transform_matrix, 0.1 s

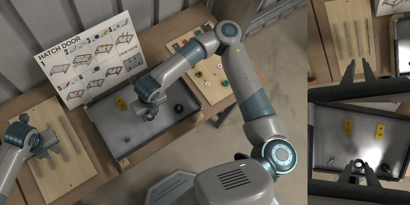R 456 -26 116, 0 -1 -100, 0 -100 1, 40. L 518 371 136, 0 0 -100, 0 -100 0, 26. Base. Camera 138 155 1169, 31 -20 -93, -53 -85 0
right matrix: 1.000 -0.001 -0.004 0.456 -0.001 -1.000 -0.011 -0.026 -0.004 0.011 -1.000 0.116; gripper: 0.040
left matrix: 1.000 0.002 0.001 0.518 0.002 -1.000 -0.002 0.371 0.001 0.002 -1.000 0.136; gripper: 0.026
base: 0.000 0.000 0.000

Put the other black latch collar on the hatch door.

right matrix: 1.000 -0.001 -0.002 0.443 -0.001 -1.000 -0.001 0.049 -0.002 0.001 -1.000 0.116; gripper: 0.030
left matrix: 1.000 0.002 0.003 0.518 0.002 -1.000 -0.002 0.371 0.003 0.002 -1.000 0.136
